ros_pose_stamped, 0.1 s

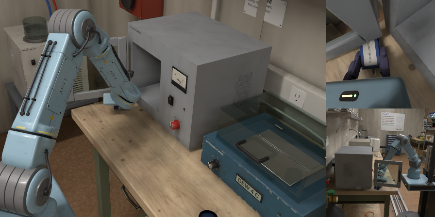R 533 384 921, 35 71 -61, 90 -44 0, 41. Camera -26 -685 1646, 48 70 -53, 84 -55 4
pose: {position: {x: 0.5332, y: 0.3835, z: 0.9210}, orientation: {x: -0.761, y: -0.475, z: -0.375, w: 0.233}}
gripper: {position: 0.0408}

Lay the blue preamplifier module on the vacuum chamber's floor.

pose: {position: {x: 0.5331, y: 0.3835, z: 0.9212}, orientation: {x: -0.761, y: -0.475, z: -0.375, w: 0.233}}
gripper: {position: 0.0317}
